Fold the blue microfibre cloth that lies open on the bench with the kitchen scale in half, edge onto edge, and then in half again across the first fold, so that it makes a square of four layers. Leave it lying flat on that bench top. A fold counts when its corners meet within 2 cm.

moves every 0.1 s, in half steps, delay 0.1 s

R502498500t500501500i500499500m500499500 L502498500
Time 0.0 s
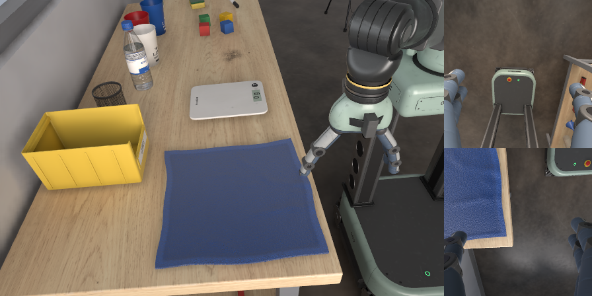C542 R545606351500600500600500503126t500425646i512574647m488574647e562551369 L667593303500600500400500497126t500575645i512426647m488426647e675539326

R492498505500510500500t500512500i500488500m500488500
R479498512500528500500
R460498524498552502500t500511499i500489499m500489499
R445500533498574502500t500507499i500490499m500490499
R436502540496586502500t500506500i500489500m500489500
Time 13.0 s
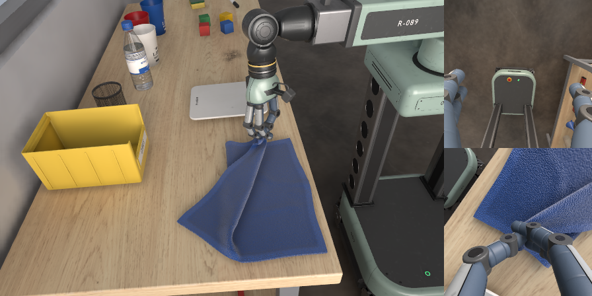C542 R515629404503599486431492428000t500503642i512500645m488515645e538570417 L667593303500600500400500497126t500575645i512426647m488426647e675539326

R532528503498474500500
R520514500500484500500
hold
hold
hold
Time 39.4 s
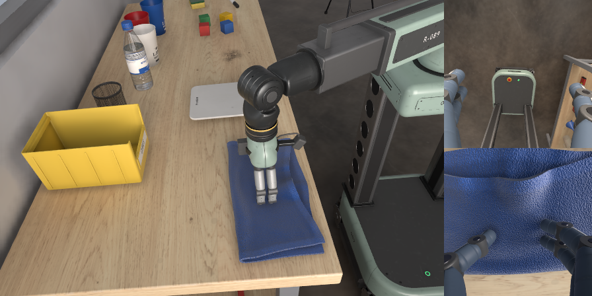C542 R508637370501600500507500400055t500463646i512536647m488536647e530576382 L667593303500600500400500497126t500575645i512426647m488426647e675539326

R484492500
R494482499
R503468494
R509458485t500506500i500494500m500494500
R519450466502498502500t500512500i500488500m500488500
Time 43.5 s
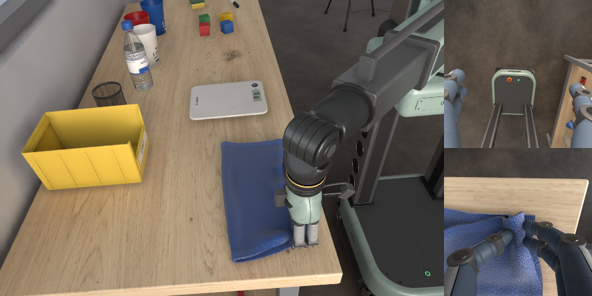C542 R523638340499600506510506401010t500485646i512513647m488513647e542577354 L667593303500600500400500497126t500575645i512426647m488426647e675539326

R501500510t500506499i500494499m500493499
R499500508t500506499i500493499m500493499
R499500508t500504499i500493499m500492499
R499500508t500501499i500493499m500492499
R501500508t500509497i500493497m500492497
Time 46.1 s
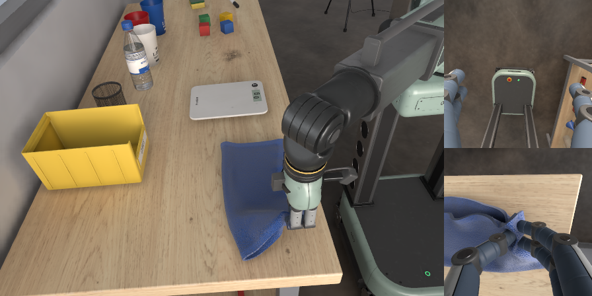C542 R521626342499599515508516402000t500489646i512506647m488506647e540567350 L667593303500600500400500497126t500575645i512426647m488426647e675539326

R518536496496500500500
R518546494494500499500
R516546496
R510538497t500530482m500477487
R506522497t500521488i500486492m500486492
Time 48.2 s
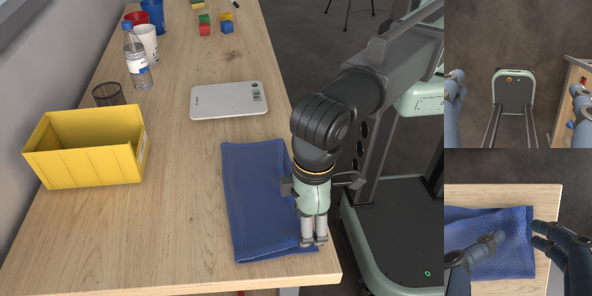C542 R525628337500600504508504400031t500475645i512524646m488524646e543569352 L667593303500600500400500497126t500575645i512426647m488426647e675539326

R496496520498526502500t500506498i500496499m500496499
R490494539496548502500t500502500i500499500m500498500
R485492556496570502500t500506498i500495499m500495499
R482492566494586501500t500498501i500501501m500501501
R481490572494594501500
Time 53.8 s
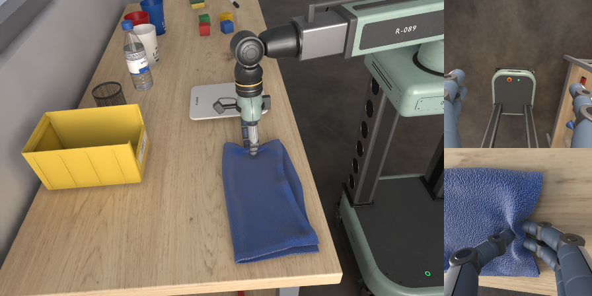C542 R506638402501599486493514599007t500488646i512512647m488513647e530578416 L667593303500600500400500497126t500575645i512426647m488426647e675539326

R501502490t500500499i500493499m500493499
Rt500500499i500492499m500492499
R502500496
Rt500501500i500492499m500492499
Ri500492499m500492499
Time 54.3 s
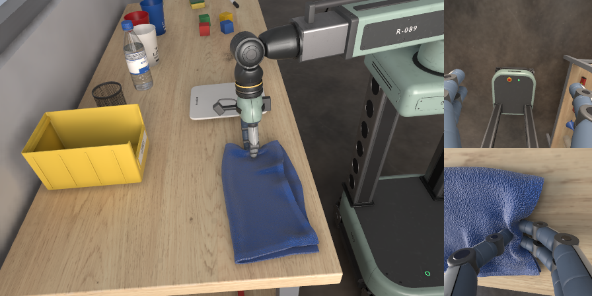C542 R506638401501599486493514599007t500485646i512508648m488509648e530577415 L668593303500600500400500497126t500575645i512426647m488426647e675539326

Rt500508497i500492497m500493497
Rt500521491i500484492m500484492
Rt500531483i500476486m500476486
Rt500533481i500474485m500475486
Ri500475485
R502496498
R501490494504500500500
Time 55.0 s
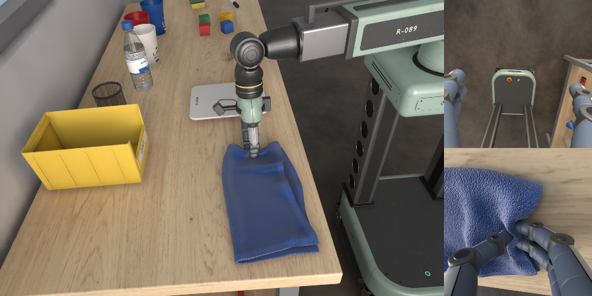C542 R506638401501599486493514599001t500486646i512504647m488504646e530577415 L667593303500600500400500497126t500575645i512426647m488426647e675539326

R503482486506500501500
R504470476512500501500
R505458467514500501500
R505450463516498500500
R504446459518498502500
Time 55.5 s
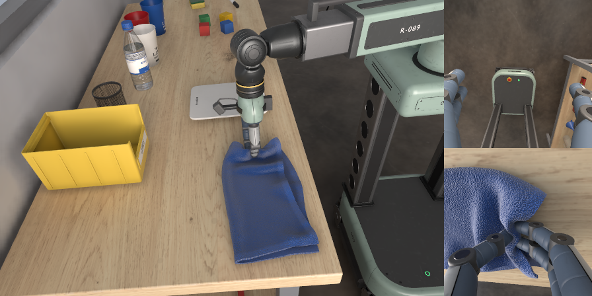C542 R506634397500600491493509599000t500486646i512504647m488504646e530574409 L667593303500600500400500497126t500575645i512426647m488426647e675539326

R504444455518498502500
R503442451520498502500
R505440447522498502500
R505440443522498502500
R506440435524500502500
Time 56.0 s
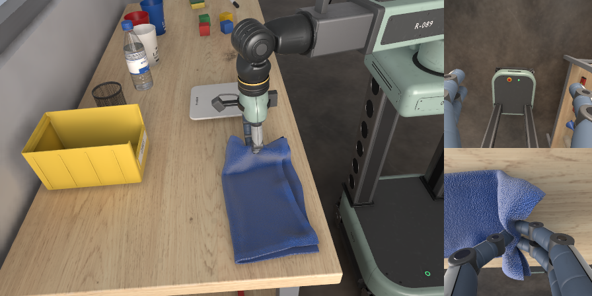C542 R507622388499600506491494599000t500486645i512504647m488504646e530564395 L667593303500600500400500497126t500575645i512426647m488426647e675539326

R505442431526500502500
R505452431524498502500
R506464441520498502500
R504478461
R504490482506500501500
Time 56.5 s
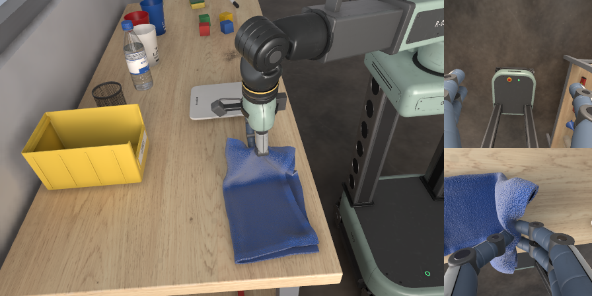C542 R508612376498598522491478597000t500487645i512504647m488504647e530556374 L667593303500600500400500497126t500575645i512426647m488426647e675539326

hold
R502498500
hold
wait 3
R502494476506498501500
R503494451512498501500
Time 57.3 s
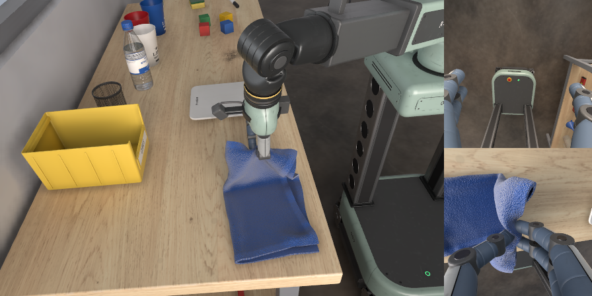C542 R508610373497597526491474596000t500487645i512504647m488504647e530556371 L667593303500600500400500497126t500575645i512426647m488426647e675539326

R507506421518498502500
R507524405520498504500t500530483
R509544401518496504500
R507558409515496505500
R509564421510496503500
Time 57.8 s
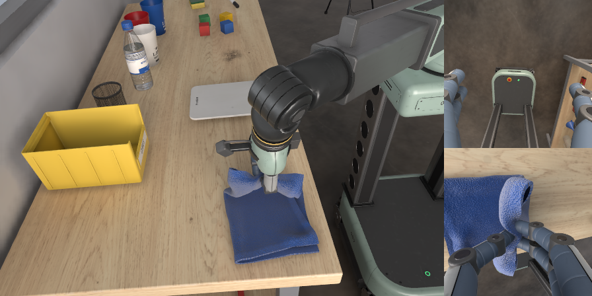C542 R509615355494592538490461592000t500487645i512504647m488504647e531560351 L667593303500600500400500497126t500575645i512426647m488426647e675539326

R507566431508498503500
R506562441506498503500m500476486
R505556447
R504544459502498502500
R503532472
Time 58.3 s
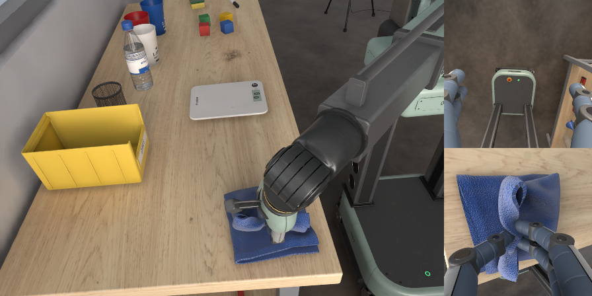C542 R510628343492590543489456589000t500487645i512504647m488504647e532573335 L667593303500600500400500497126t500575645i512426647m488426647e675539326

R502518484
hold
hold
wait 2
R501486512
R500472524
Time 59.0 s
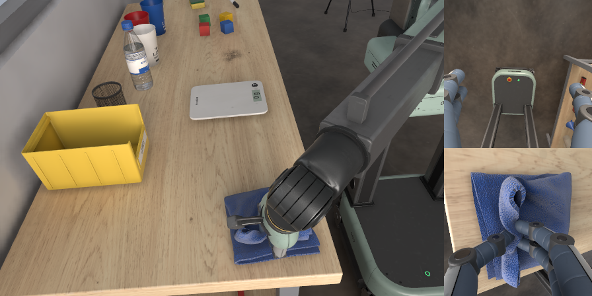C542 R510632339491590543489456589000t500487645i512504647m488504647e532577331 L667593303500600500400500497126t500575645i512426647m488426647e675539326

R498450542498502500500
R497434557498502498500
R497422573496502496500
R496420585496502496500
R496424601492504497500
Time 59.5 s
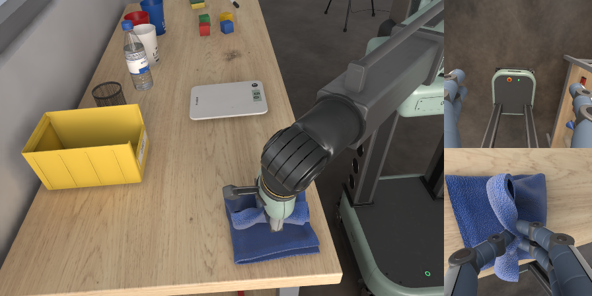C542 R509622348492590542489457590000t500487645i512504647m488504647e532568340 L667593303500600500400500497126t500575645i512426647m488426647e675539326

R494434609488504497500
R495458619482504496500
R493486621476504496500
R493518619472504497500
R495544611470504497500
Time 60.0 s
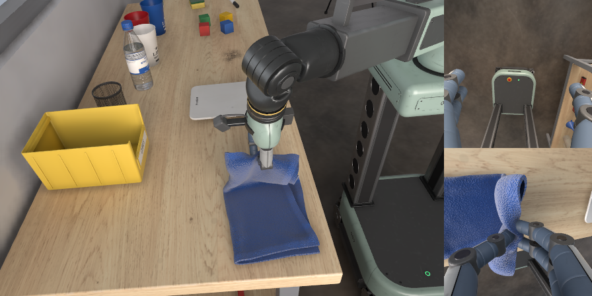C542 R508611371496595532490468594000t500487645i512504647m488504647e531557366 L667593303500600500400500497126t500575645i512426647m488426647e675539326

R495560599472502497500
R496570587472502499500
R497570575474502498500
R498566566474502498500
R497560557478502498500
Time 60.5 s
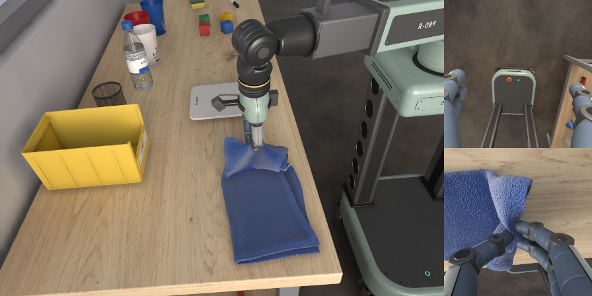C542 R507624391499599510492490599000t500487645i512504647m488504647e530566395 L667593303500600500400500497126t500575645i512426647m488426647e675539326

R499556548480502500500
R500544538484500500500
R501532528488500499500i500477486m500478487
R500516518t500521489i500486491m500487492
Rt500504497i500504498m500505498
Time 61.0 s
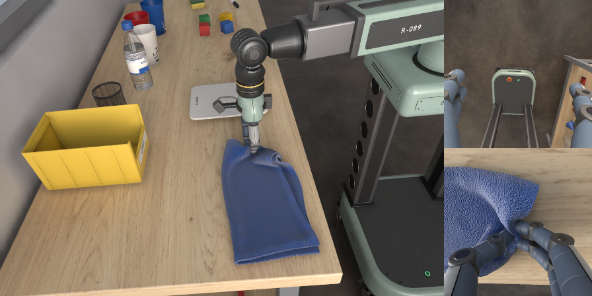C542 R506635401500600496493504600000t500487645i512503647m488503646e530575410 L667593303500600500400500497126t500575645i512426647m488426647e675539326

R500496502t500491500i500517500m500517500
R502488500t500488500i500519500m500519500
R502480502t500487501i500518500m500518501
R502474504t500494501i500509500m500508501
R501462506t500499500i500502500m500502500
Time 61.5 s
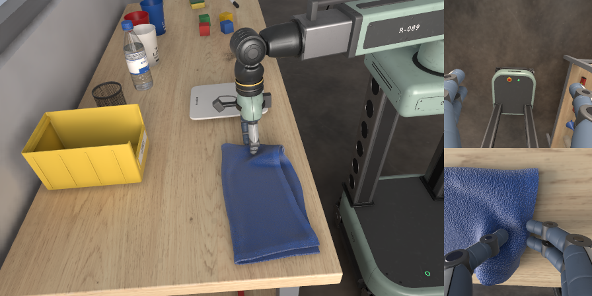C542 R506635403500600495493505600027t500477645i512521646m488521646e530574412 L667593303500600500400500497126t500575645i512426647m488426647e675539326

R501454508
R501450508m500498500
R503454506t500501500
R502468504
hold
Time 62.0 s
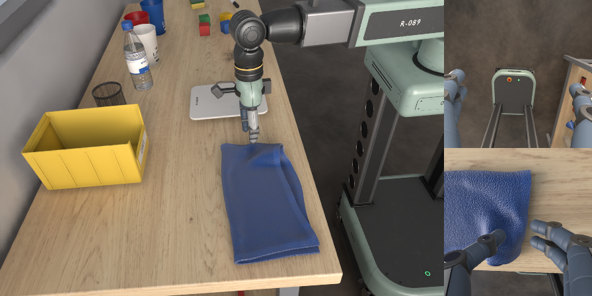C542 R506626404500600495493505600030t500476645i512523646m488523646e530567413 L667593303500600500400500497126t500575645i512426647m488426647e675539326

hold
hold
R512496495502508500500t500493500i500506500m500507500
R523496488504516500500t500488500i500511500m500512500
R538500480506524499500i500511500
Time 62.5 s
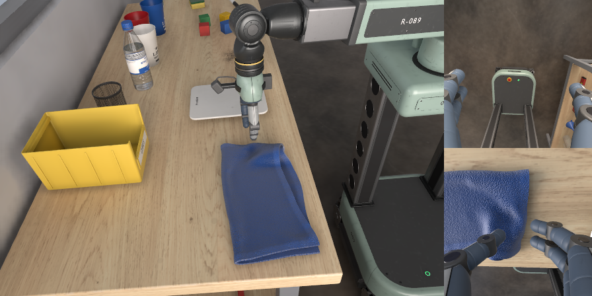C542 R507624404500600495495505600034t500474645i512525646m488525647e530566413 L667593303500600500400500497126t500575645i512426647m488426647e675539326

R544508478508528499500
R538524482506524499500
R527538487504518500500
R515546493
R508546495502504500500
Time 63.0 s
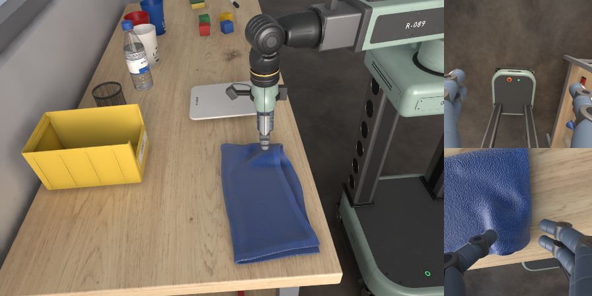C542 R513628401500600499511501599052t500465645i512534646m488534647e538569408 L667593303500600500400500497126t500575645i512426647m488426647e675539326

R504538498
R502528500
R502516500
hold
hold
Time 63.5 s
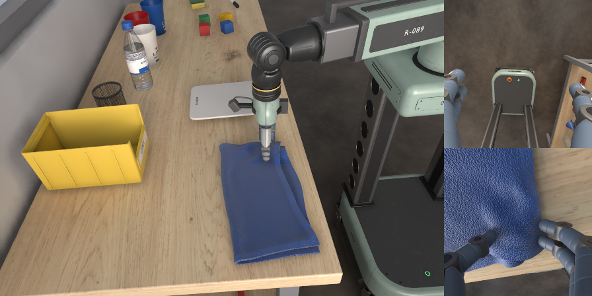C542 R514636400500600500513500599052t500465645i512534646m488534647e538575408 L667593303500600500400500497126t500575645i512426647m488426647e675539326

hold
R503498508
R508496517
R511496531
R514496539
R514498545
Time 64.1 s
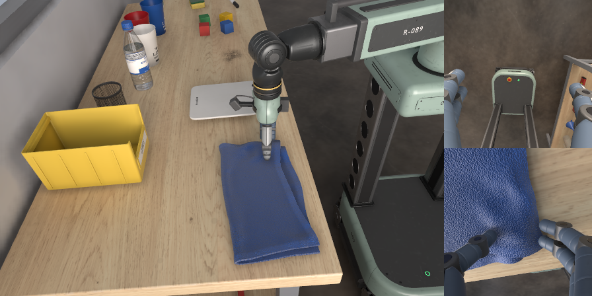C542 R515636403500600500512500599052t500465645i512534646m488534647e539575410 L667593303500600500400500497126t500575645i512426647m488426647e675539326

R516498545
R516498545
R516498545
R514490539
R511480529t500505500i500495500m500495500
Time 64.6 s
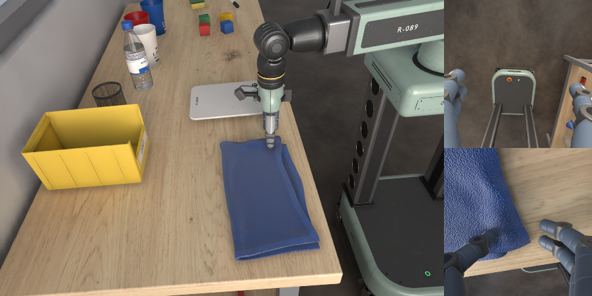C542 R518636412500600500513500599053t500464645i512534646m488534647e543575418 L667593303500600500400500497126t500575645i512426647m488426647e675539326

R503464514
R498450496t500510500i500490500m500490500
R489438471500492500500t500504500i500497500m500497500
R485438453500486500500t500513497i500490498m500490498
R488456459t500504500i500495500m500496500
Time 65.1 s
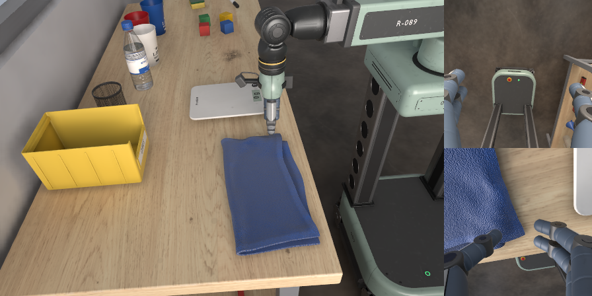C542 R518629415500600500512500599038t500472645i512527646m488527647e543570419 L667593303500600500400500497126t500575645i512426647m488426647e675539326

R496476476t500511497i500492498m500491498
R499492492500498500500t500499502i500499501m500499501
Rt500507498i500495499m500494499
Rt500496502i500502501m500502501
R502498500
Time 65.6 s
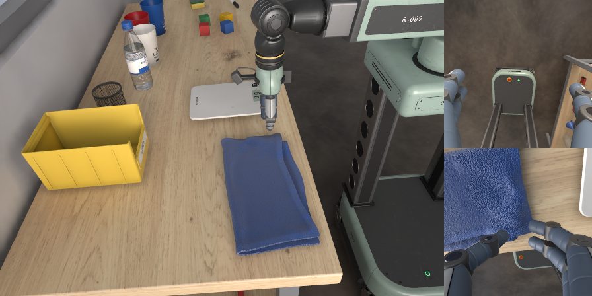C542 R517623409500600500506500600024t500480645i512521646m488520646e541565415 L667593303500600500400500497126t500575645i512426647m488426647e675539326

R501498494500490500500t500494502i500504501m500504501
R500498482500474500500
R499498464502452500500t500498500
R499498448502432500500m500501500
R498496438504418500500
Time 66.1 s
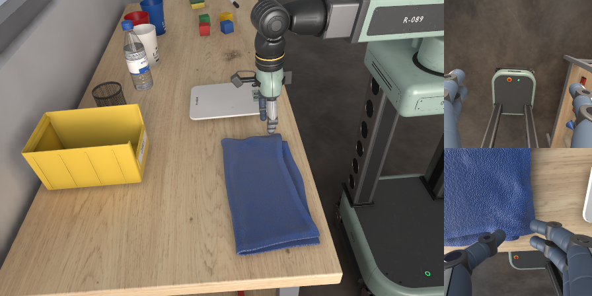C542 R517623407500600500493500600030t500476646i512523646m488523647e541565413 L667593303500600500400500497126t500575645i512426647m488426647e675539326

R498496434504412500500
R498494432504410500500
R498494432504408498500
R498494432504408498500
R498496432504408498500
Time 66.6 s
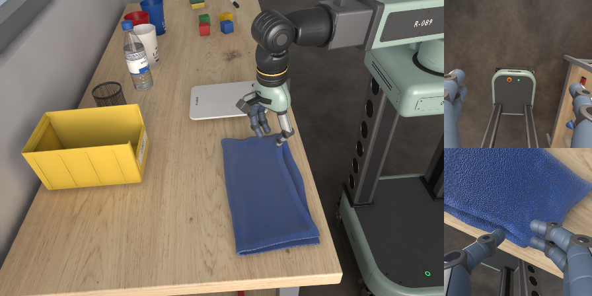C542 R516623393499600504435497576031t500475645i512523646m488523647e539565400 L667593303500600500400500497126t500575645i512426647m488426647e675539326

R498496432504408496500
R498496432504408496500
R498494432504408496500
R498496432504410496500
R498496432503410494500
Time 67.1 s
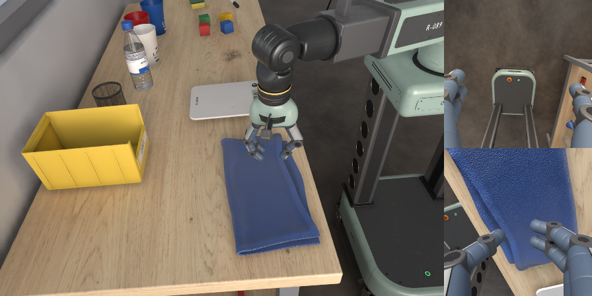C542 R515622380499600506403498523031t500475645i512523646m488523647e538564386 L667593303500600500400500497126t500575645i512426647m488426647e675539326

R498496432503408494500
R496496432503408494500
R498496432503408494500
R496498432505410491500
R498498434505410491500
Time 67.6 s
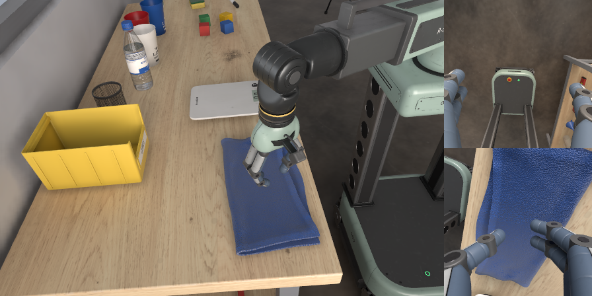C542 R514622363498600509413503451031t500475645i512523646m488523647e536564373 L667593303500600500400500497126t500575645i512426647m488426647e675539326

R498500432505408491500
R498500432503408492500
R498502432503408490500
R496504432505410489500
R498508438505416489500
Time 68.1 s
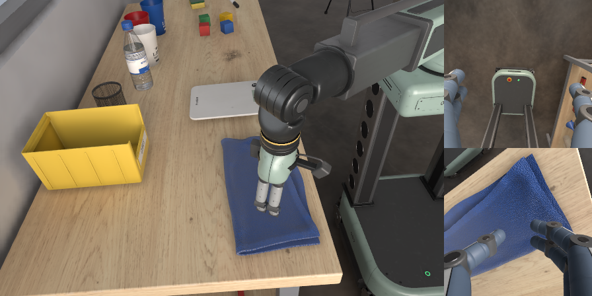C542 R513622349498599511464510407031t500475645i512523646m488523647e534564358 L667593303500600500400500497126t500575645i512426647m488426647e675539326

R499510448503430492500
R499508464501450494500
hold
R501500492
R502498498500498500500
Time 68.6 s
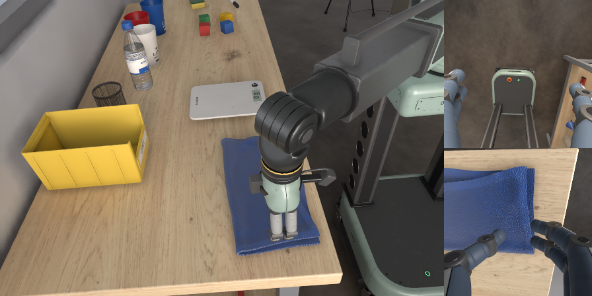C542 R513624339498599513511513402031t500475645i512523646m488523647e532566348 L667593303500600500400500497126t500575645i512426647m488426647e675539326

hold
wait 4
R500496502
hold
hold
hold
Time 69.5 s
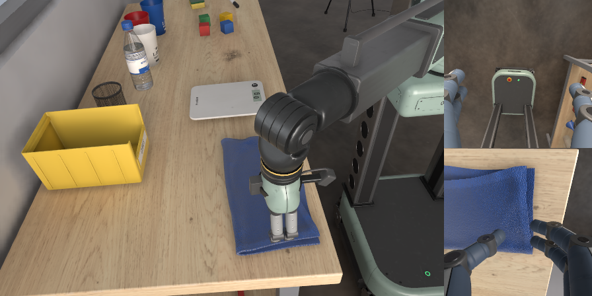C542 R512624339498599513512513402031t500475645i512523646m488523647e532566348 L667593303500600500400500497126t500575645i512426647m488426647e675539326

R504520500
R504544500500502500500
R506558499
R504556500
R504546500500502500500
R504536500
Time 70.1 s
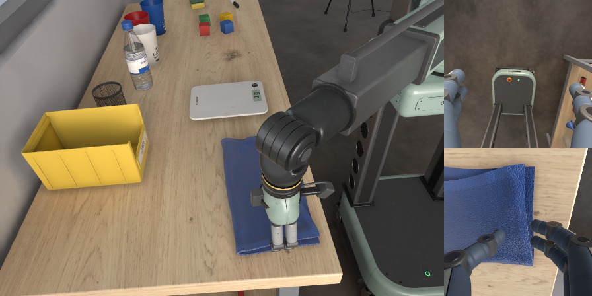C542 R513633339499599513511513402031t500475645i512523646m488523647e532573348 L667593303500600500400500497126t500575645i512426647m488426647e675539326

R502524500
R502516500
hold
R502504502500502500500
hold
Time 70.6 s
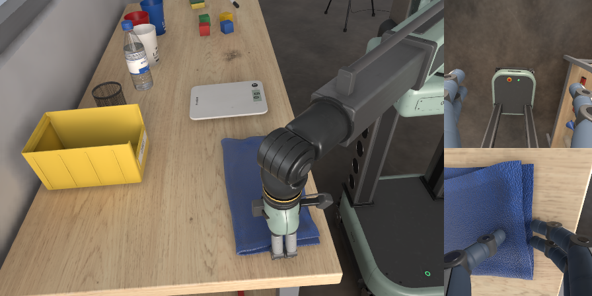C542 R513638338499599513510513401030t500475645i512523646m488523646e532577348 L668593303500600500400500497126t500575645i512426647m488426647e675539326

Rm500501501
hold
Rm500502501
R500502502t500505500i500496500m500496500
R500502504
R501502506t500505500
R501502508t500505500i500496501m500496501
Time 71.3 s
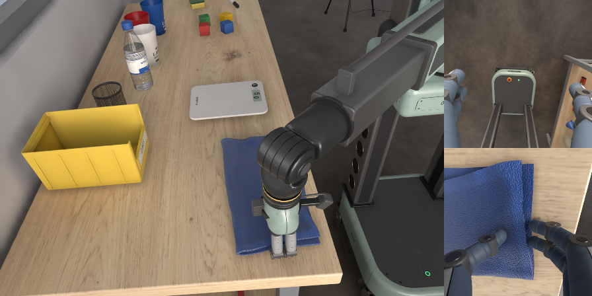C542 R513638339499599513510513401026t500478646i512521646m488520646e532577348 L668593303500600500400500497126t500575645i512426647m488426647e675539326

R501502508t500505500i500496501
R501500510t500505500m500496501
R501502510t500506500i500495500m500495500
R501502510t500506500i500494500m500495500
R501502510t500506500i500494500m500495500
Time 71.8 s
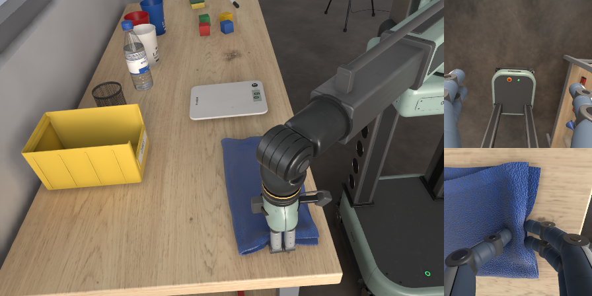C542 R513638340499599513510513401014t500484646i512516647m488515647e532577349 L667593303500600500400500497126t500575645i512426647m488426647e675539326

R501502510t500506500i500494500m500495500
R499502510t500506500i500494500m500495500
R499502510t500501499i500493499m500494499
R499502510500500500500i500492499m500493499
R501502508i500491498m500493499
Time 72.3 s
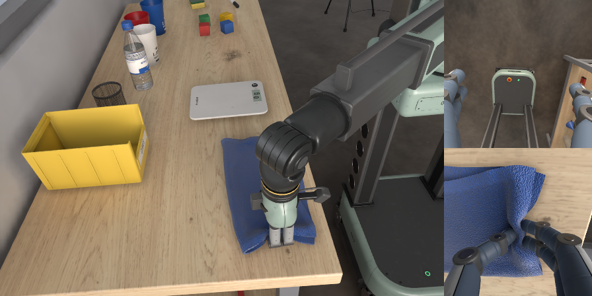C542 R513638342499599513510513401005t500489647i512511648m488512648e532577351 L668593303500600500400500497126t500575645i512426647m488426647e675539326

R501502508m500493499
Rt500502499i500492498m500493499
Rt500502499i500497499m500493499
Rm500492499
Rt500513495i500489495m500490495
